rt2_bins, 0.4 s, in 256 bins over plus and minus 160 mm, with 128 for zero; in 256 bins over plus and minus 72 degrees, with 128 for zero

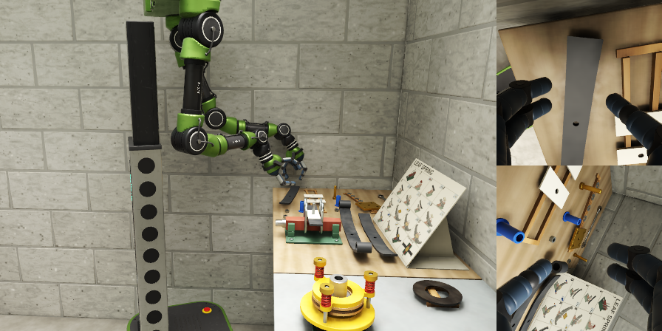R 500 -109 1002, 88 4 -46, 41 40 82, 55, tips 0 -36 146, 12 36 147, -12 35 147. L 610 147 922, -2 1 -100, 83 -56 -2, 53, tips 0 36 145, 12 -35 147, -12 -35 147. Base. Camera -185 -1644 1435, 29 93 -23, 96 -29 1

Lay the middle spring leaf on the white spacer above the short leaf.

0 126 146 110 99 156 183 145 128 128 128 128 128 128 128 128 128 128 128 128 128 128 128 147 128 128 128 128 128 128 128 128 128 128 128 128
